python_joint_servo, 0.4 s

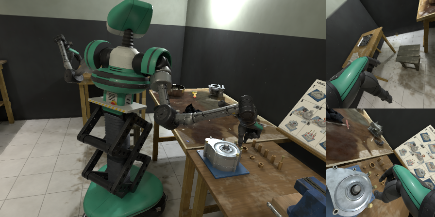R joints -35 27 106 86 78 -101 -60, -13 -691 131, 1 0 -100, 97 -24 1, 17, tips 15 24 124, 15 69 125, 6 43 74, -10 40 66, -22 39 59. L joints 5 50 79 90 59 -115 -44, 241 677 226, 0 0 -100, -100 0 0, 96, tips 15 12 123, 21 -106 124, 4 -106 125, -13 -107 122, -28 -104 102. Torso joints 201. Base. Camera -838 -746 581, 81 44 -39, 50 -86 6
right.servo_j([-0.620, 0.466, 1.849, 1.494, 1.367, -1.762, -1.043])
right.gripper.move(0.017)
right.move_thumb(0.015, 0.024, 0.124)
right.move_index(0.015, 0.069, 0.125)
right.move_middle(0.006, 0.043, 0.074)
right.move_ring(-0.010, 0.040, 0.066)
right.move_little(-0.022, 0.039, 0.059)
left.servo_j([0.085, 0.872, 1.376, 1.573, 1.024, -2.008, -0.764])
left.gripper.move(0.096)
left.move_thumb(0.015, 0.012, 0.123)
left.move_index(0.021, -0.106, 0.124)
left.move_middle(0.004, -0.106, 0.125)
left.move_ring(-0.013, -0.107, 0.122)
left.move_little(-0.028, -0.104, 0.102)
torso.move(0.201)
base.move(0.000, 0.000, 0.000)

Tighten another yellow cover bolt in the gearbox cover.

right.servo_j([-0.615, 0.461, 1.841, 1.492, 1.363, -1.754, -1.050])
right.gripper.move(0.007)
right.move_thumb(0.015, 0.031, 0.123)
right.move_index(0.015, 0.060, 0.125)
right.move_middle(0.007, 0.043, 0.074)
right.move_little(-0.021, 0.039, 0.058)
